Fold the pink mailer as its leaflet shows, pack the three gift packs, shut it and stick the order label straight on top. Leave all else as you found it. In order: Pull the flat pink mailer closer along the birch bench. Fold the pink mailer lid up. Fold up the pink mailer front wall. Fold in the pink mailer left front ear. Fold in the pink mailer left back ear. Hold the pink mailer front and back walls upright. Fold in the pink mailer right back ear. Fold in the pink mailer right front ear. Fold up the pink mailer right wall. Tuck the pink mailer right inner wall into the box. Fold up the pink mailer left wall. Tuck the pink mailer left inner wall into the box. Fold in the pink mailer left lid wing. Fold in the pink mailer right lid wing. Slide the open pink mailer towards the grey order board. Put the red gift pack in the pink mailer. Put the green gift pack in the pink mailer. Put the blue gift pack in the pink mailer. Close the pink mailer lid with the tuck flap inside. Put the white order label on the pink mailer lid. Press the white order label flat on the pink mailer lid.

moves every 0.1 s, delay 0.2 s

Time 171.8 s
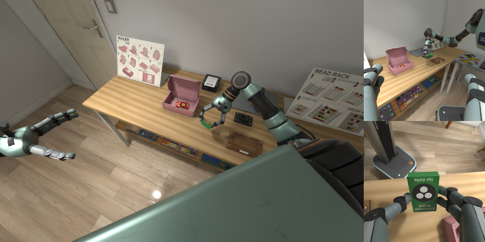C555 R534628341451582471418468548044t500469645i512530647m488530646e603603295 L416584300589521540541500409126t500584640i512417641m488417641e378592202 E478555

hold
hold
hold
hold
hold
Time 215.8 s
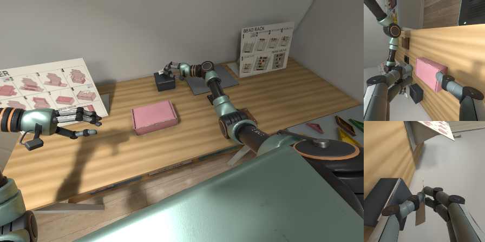C555 R480606411406521528480402506000t500493645i512506647m488506646e554605316 L430586305573562528442579478042t500530645i512471646m488471646e393606233 E478555

R479494450492499501500
R478495450492499501500
R479495450493498502500
R479495450493498502500
R479495450492498502500
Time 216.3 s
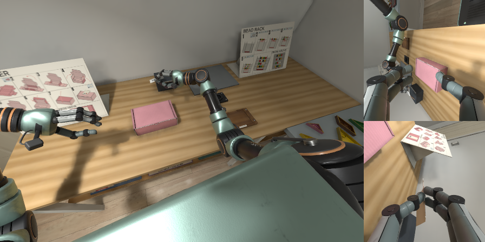C555 R469604384405523523482404520000t500493645i512506647m488506646e551618299 L430586305573562528442579478042t500530645i512471646m488471646e393606233 E478555

R479494451492498501500
R481495454493497501500
R488497470495498501500
hold
R501499499
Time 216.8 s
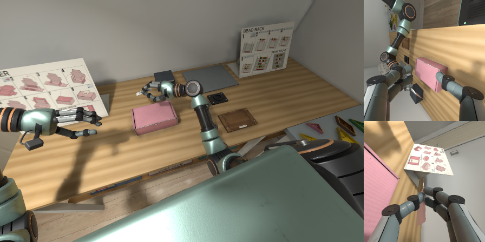C555 R458601360404523517483407532000t500493645i512506647m488506646e540624283 L430586305573562528442579478042t500530645i512471646m488471646e393606233 E478555

hold
B499500499
B490499495
B476498487
L503497496500500500500 B462497480
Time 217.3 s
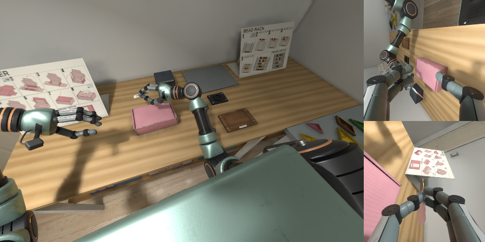C555 R458602358404523517483407533000t500493645i512506647m488506646e540624281 L430586305573562528442579478042t500530645i512471646m488471646e394606232 E478555

B457496477
B463497481
B477498488
hold
hold
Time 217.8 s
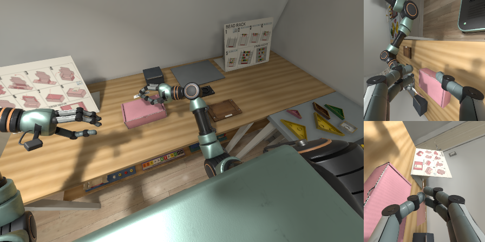C555 R457601359404522517484407532000t500493645i512506647m488506646e538624284 L430585306573562528442578478042t500530645i512471646m488471646e392606235 E478555

hold
hold
hold
hold
hold
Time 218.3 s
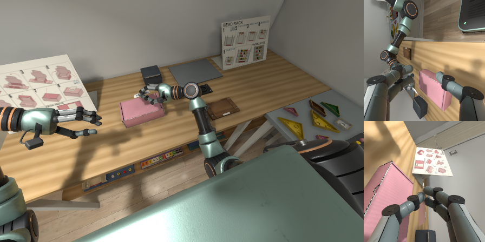C555 R458602358404523516483407533000t500493645i512506647m488506646e540624282 L430586305574562528442579478042t500530645i512471646m488471646e393606233 E478555

hold
hold
hold
R501501499 L492498519502497498500
R500504499 L482499541504494497500
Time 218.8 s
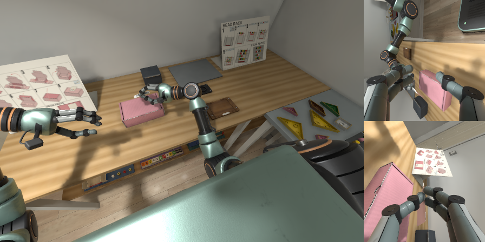C555 R458601359404523516483407533000t500493645i512506647m488506646e540624282 L430586305574562528442579478042t500530645i512471646m488471646e393606233 E478555

R500505500500501500500 L478500553504494496500
R500505501 L479501554504494497500
R500504500 L483503553503494497500
R501504498 L487505553503494498500
R501505498 L492508554502496499500
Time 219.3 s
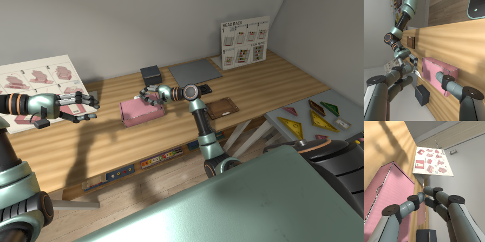C555 R457604359404523517483407533000t500493645i512506647m488506646e539624281 L421586328574555537449583478042t500530645i512471646m488471646e400603250 E478555

R501505499 L498510554
R501505500 L508514554499500501500
R501505500 L518518551498503503500
R501505499 L529520544497506505500
R501504499 L537520537496508506500
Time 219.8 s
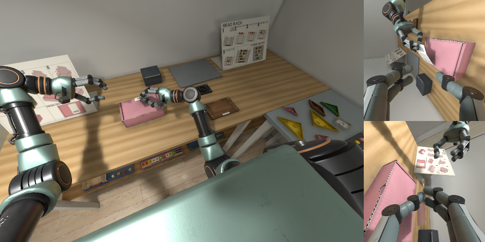C555 R457607359404523517484407533000t500493645i512506647m488506646e540624280 L419593356575554539452584477042t500530645i512471646m488471646e410592271 E478555

R501504499 L544521530497507506500
R501504499 L543520523498504505500
L528513512499502503500
L511504503
hold
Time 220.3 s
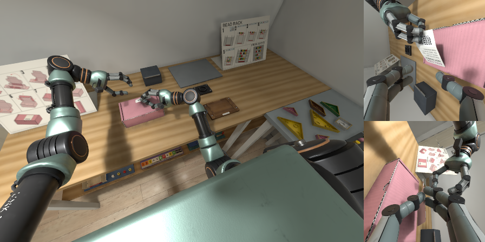C555 R457610359404523517484407533000t500493645i512506647m488506646e540625279 L439604373574561527443579478042t500530645i512471646m488471646e422580283 E478555

hold
hold
Ri500490495
hold
R501499500
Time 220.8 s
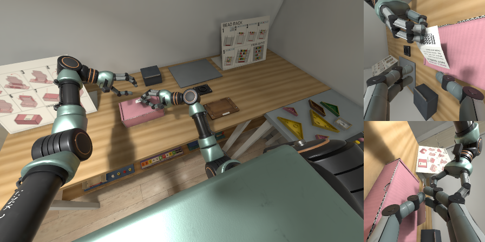C555 R457610359404523517484407533000t500493645i512506647m488506646e540625279 L440605374574562527442579478042t500530645i512471646m488471646e423581283 E478555

hold
hold
hold
R498504503 L502499499
R497509507 L505500500
R498512505501499500500 L516504503
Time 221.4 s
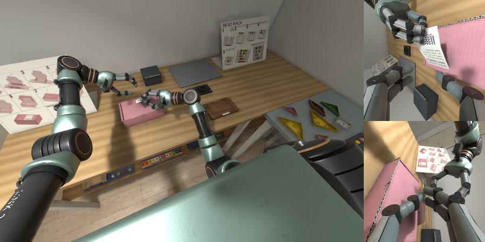C555 R457610359404523517484407533000t500493645i512506646m488506646e540625280 L440605374574562527442579478042t500530645i512471646m488471646e423581283 E478555

R500514501 L527508505
R502514497500500500500 L528514505
R503512495 L524520503501499500500
R502507496 L513524501
R500502498 L503523499
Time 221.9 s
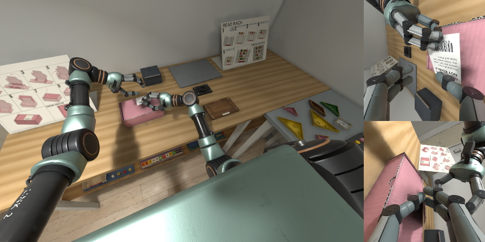C555 R457617360404523517483407532000t500493645i512506646m488506646e541625279 L450610376574562527442579478042t500530645i512471646m488471646e429584284 E478555

L500520499
L500517499
L500514499500500500500
L500516498t500504501
L501513498t500509502
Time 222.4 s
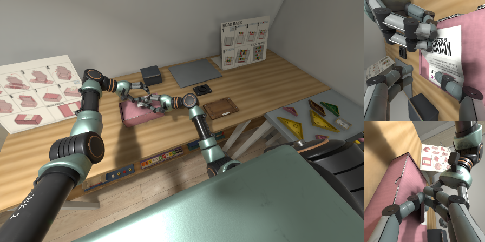C555 R457619360404523517483407532000t500493645i512506646m488505646e542625279 L452620377574561528442579479036t500525644i512471646m488471646e430585284 E478555

Lt500514504
Lt500518505
Lt500520505
Lt500523505
Lt500525505
Rt500509496i500492496m500494497 Lt500528505
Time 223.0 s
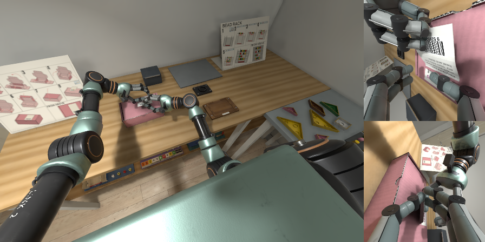C555 R457619361404523517483407532000t500493645i512507646m488505646e541625279 L451622377573562529442579479030t500519642i512471646m488471646e429584284 E478555

Rt500503499i500497499m500498499 L502512498t500530505
R500498500t500499500i500501500m500501500 L501515498t500531505
Rt500498500i500502500m500502500 Lt500533504
R500498500t500497500i500503500m500504500 Lt500535504
R499498500t500496499i500504500m500505500 Lt500537504
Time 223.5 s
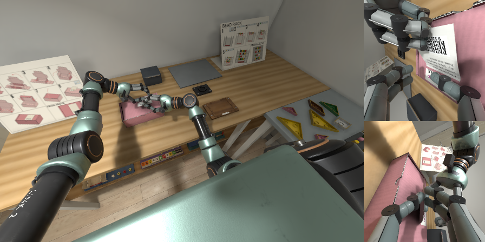C555 R457618361404523517483407532000t500491646i512508647m488505646e541625280 L451621378573562529442579479032t500520642i512471646m488471646e429584285 E478555

R499498500t500492499i500507500m500509500 Lt500539503
R500498500t500492499i500506500 Lt500541503
R500498500t500493500 Lt500542502
R501499498 Lt500542502
R502499496 Lt500542502
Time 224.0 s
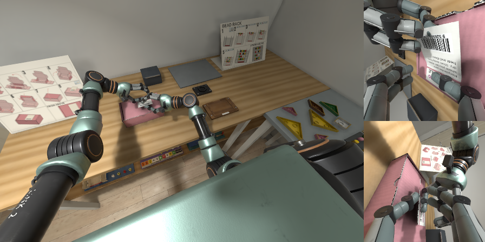C555 R456617361404523517483407532017t500480646i512515647m488514646e541625280 L451621378573562529442579479034t500522643i512471646m488471646e429584285 E478555

R502500495t500502499 Lt500542502
R502499494 Lt500543501
R502498493t500505498
R503498492t500506498
R503498491t500507498 L500518498t500544501
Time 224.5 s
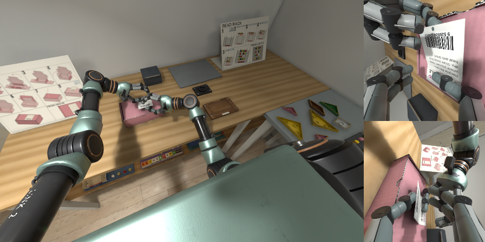C555 R457618359404523518483407531021t500477646i512516647m488515646e541626278 L451621378573562529442579479035t500523643i512471646m488471646e429584285 E478555

R503498491t500508498
R504497490t500508498
R504497490t500508497
R504497489
R504499493t500502499
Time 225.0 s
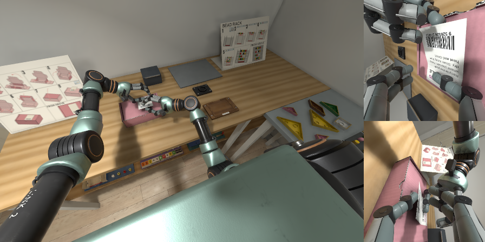C555 R458617356404523517484406531016t500483646i512516647m488515646e542627275 L452621378573562529442579479035t500524643i512471646m488471646e429584285 E478555

R501501499t500498501
Rt500497502
hold
hold
hold
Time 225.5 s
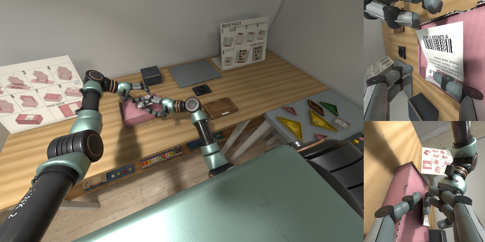C555 R459617354404523517483407532015t500484646i512516647m488515646e543627274 L451620379573562529442579480037t500525643i512471646m488471646e429584286 E478555

hold
R498502504
R497503505
hold
hold
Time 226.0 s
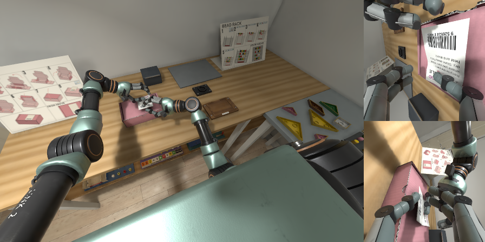C555 R459617355404523517483407532015t500483646i512516647m488515646e542627275 L451620379573562529442579480037t500525643i512471646m488471646e429584286 E478555

R502500500
R513496490
R526492480
R536488480
R541486485
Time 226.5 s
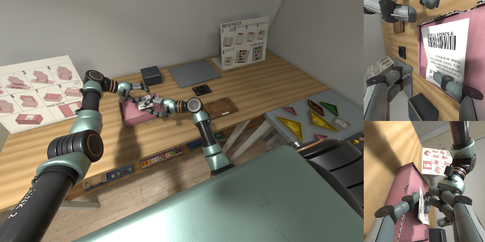C555 R464615351404523517483407532015t500483646i512516647m488515646e548628271 L451620379573562529442579480037t500525643i512471646m488471646e429584286 E478555

R542486490
R540487491
R540486491
R537487492
R529490494
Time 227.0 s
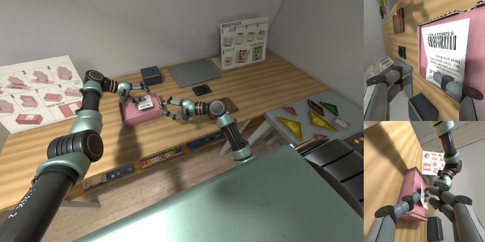C555 R486608343404523517483407532015t500483646i512516647m488515646e582624272 L451620379573562529442579480037t500525643i512471646m488471646e429584286 E478555

R520493497
R511496499 L499508497
L499492497
L501490489
L505496477t500530498
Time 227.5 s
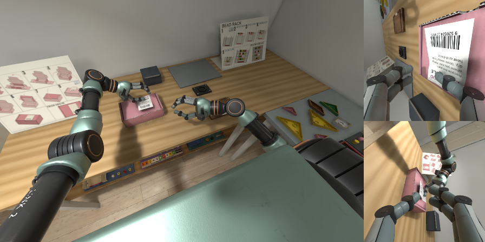C555 R497604340404523517483407532015t500483646i512516647m488515646e605610275 L452618378573562529442579479048t500536646i512471646m488471646e429584284 E478555

L507507472t500519498
L506519480t500512499
L503527491t500508500
L502524496t500507501
L503516498t500511502
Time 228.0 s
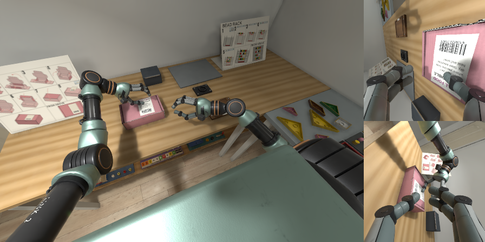C555 R497604340404523517483407532015t500483646i512516647m488515646e606610275 L454618371573562530441578480050t500538645i512471646m488471646e433595279 E478555

L505505498t500513502
L508497493t500514502
L512492481t500512502
L512495473t500508502
L508508477t500502501
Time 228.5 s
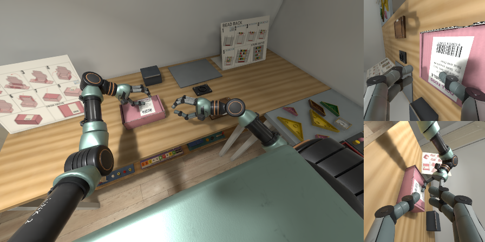C555 R497604340404523517483407532015t500483646i512516647m488515646e606610274 L456617366573562528441578478052t500540646i512471646m488471646e435598275 E478555

L505517486t500498500
L502518494t500498500
L501513497t500503501
L502506498
L501498502
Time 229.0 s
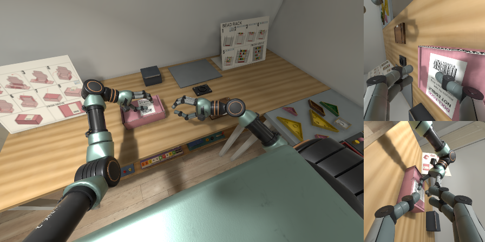C555 R497604340404523517483407532015t500483646i512516647m488515646e606610274 L458620361573562529442579479039t500527645i512471646m488471646e438604272 E478555

L498488510
L493484520
L488488527t500502499
L486495530t500496498
L487505526
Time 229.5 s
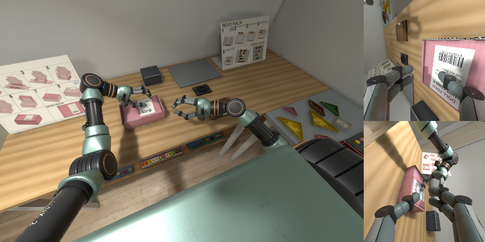C555 R497604340404523517483407532015t500483646i512516647m488515646e606610274 L455616369574562528442579478047t500536647i512471646m488471646e434596277 E478555

L491513519t500496499
L495516510
L497513502
L499510499
L500508499t500507502
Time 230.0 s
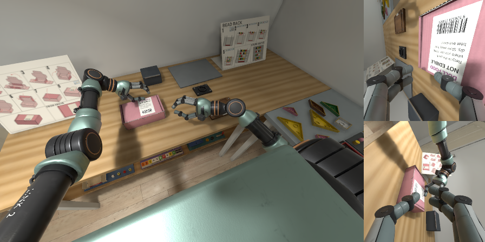C555 R497604340404523517483407532015t500483646i512516647m488515646e606610274 L451620378574561528443579479036t500524644i512471646m488471646e428582285 E478555

Lt500511503
Lt500513504
Lt500515504
Lt500517504
Lt500518504
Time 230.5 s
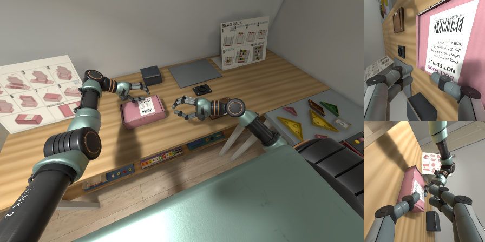C555 R497604340404523517483407532015t500483646i512516647m488515646e606610275 L451621379573562528442579479034t500522643i512471646m488471646e428581285 E478555

Lt500519504
R500499500 Lt500521504
R501499499 Lt500522503
Lt500523503
Lt500524503
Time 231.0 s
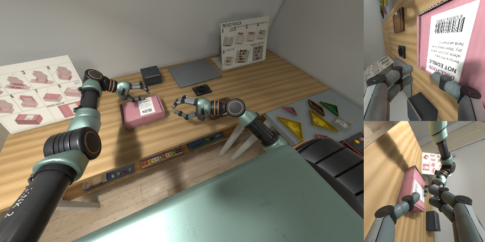C555 R497604340404523517483407532015t500483646i512516647m488515646e606610275 L451620379573562528442579479036t500524644i512471646m488471646e428581286 E478555

Lt500524503
Lt500525502
Rt500495500i500505500m500505501 L500506498t500525502
Rt500487500i500513500m500513501 L499492497t500526502
R499499500t500479500i500521500m500521501 L494476494t500525502
R500498498t500477500i500524500m500524500 L483465483
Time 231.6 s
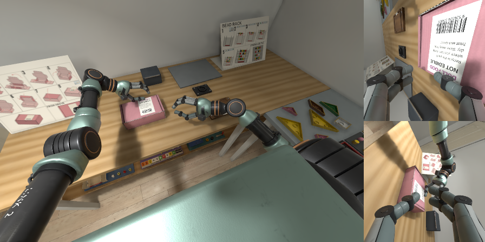C555 R497604340404523517483407532019t500481646i512517647m488517646e606609275 L451619379574562528442579479041t500529645i512471646m488471646e428582285 E478555

R502497496 L475460472t500501500
R506495494 L469464461t500484499
R510493494 L467472453t500481499
R512492494i500501500 L465480448t500485498
R512492493 L466484449t500492499
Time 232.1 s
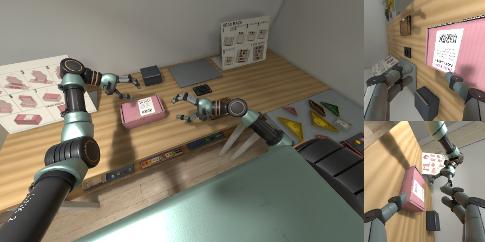C555 R499603339404523517483407532068t500457646i512542647m488542647e614602276 L440602366573562529442579478053t500542647i512471646m488471646e422592277 E478555

R510493494 L470487456
R508494495 L476489464
R507494495500499501500 L480491470
R507496497500500501500 L484492474
L491496484
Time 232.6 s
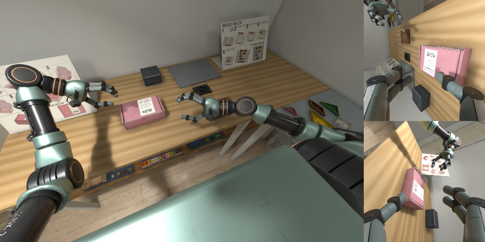C555 R504599336404523517483407532069t500456646i512543647m488543647e627577283 L425595344573562529442579478042t500530645i512471646m488471646e409600264 E478555

hold
R501499499500500500500
hold
L500499499
hold
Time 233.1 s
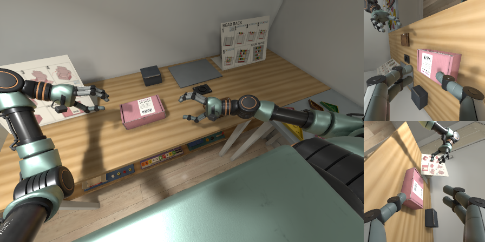C555 R505599336404523517483407532069t500456646i512543647m488543647e628570286 L422594339574562528442579478042t500530645i512471646m488471646e407600261 E478555

hold
L499499499
L498499499
hold
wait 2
L511503504
